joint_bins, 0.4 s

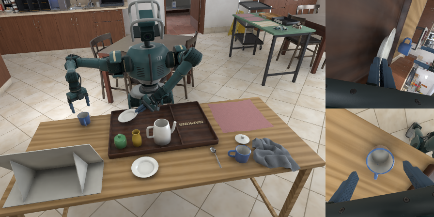R joints 89 118 -86 131 -88 92 -26, 222 -462 121, 1 0 -100, -64 77 -1, 94. L joints 115 0 -140 128 -40 -29 52, 263 -115 68, -1 -83 -56, 0 -56 83, 4. Torso joints 356. Base. Camera 1436 -107 863, -82 11 -56, 16 99 -4

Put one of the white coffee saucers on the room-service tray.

128 128 128 128 128 128 128 217 122 125 127 123 128 127 126 10 128 128 128 128
